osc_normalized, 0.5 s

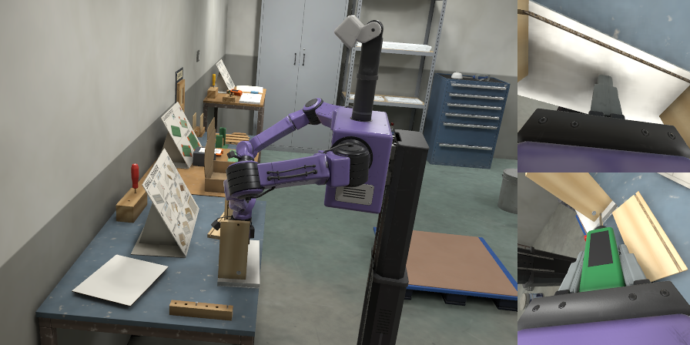R 458 -278 138, -16 81 -56, 85 -18 -49, 46. L 393 74 30, 0 0 -100, 38 -93 0, 0. Base. Camera 100 1570 878, 15 -93 -33, -98 -19 7

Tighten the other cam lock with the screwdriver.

[-0.025, 0.050, -0.337, 0.350, -0.373, 0.261, 0.23, 0.000, 0.000, 0.000, 0.000, 0.000, 0.000, 0.99, 0.000, 0.000, 0.000]
